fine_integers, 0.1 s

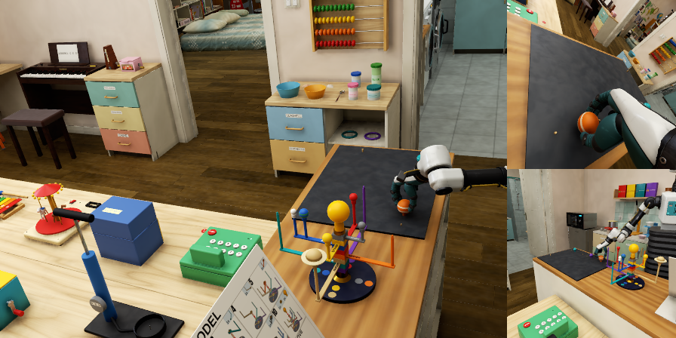R 372 -500 48, 0 0 -100, 50 -87 0, 37, tips 15 20 124, 23 72 125, 6 72 125, -10 40 65, -22 40 58. Base. Camera 612 786 894, 15 -87 -46, -99 -10 -13
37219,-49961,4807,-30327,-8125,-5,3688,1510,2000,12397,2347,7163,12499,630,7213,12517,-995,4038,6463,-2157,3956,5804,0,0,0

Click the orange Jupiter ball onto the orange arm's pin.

37270,-49957,5157,-30327,-8132,-2,2099,1810,5200,11397,2151,5582,12103,522,5689,11934,-995,4038,6163,-2046,3949,5604,1,4,4
